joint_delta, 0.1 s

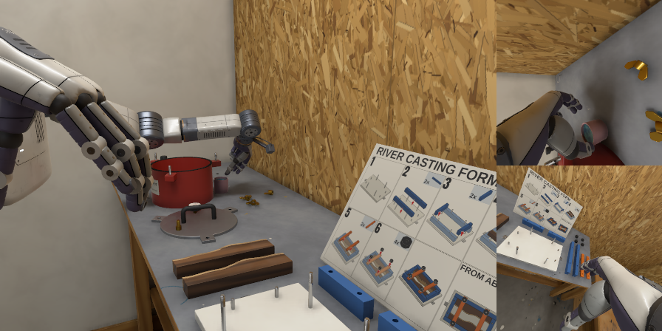R joints -37 71 81 123 89 -98 14, 343 -480 348, 0 0 -100, 100 0 0, 96, tips 15 -12 123, 21 106 124, 4 106 125, -13 107 122, -28 104 102. L joints 56 41 -39 51 12 -100 41, 567 585 81, -55 15 -82, -46 -88 15, 66, tips 15 -6 124, 23 -87 125, 6 -87 126, -10 -40 66, -22 -39 60. Torso joints 695. Camera 457 -822 450, 11 96 -24, 99 -12 -2

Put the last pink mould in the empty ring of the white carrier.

R500500500500500500500500 L493504502507502500502501t500500500i500500500m500500500r500500499l500500500
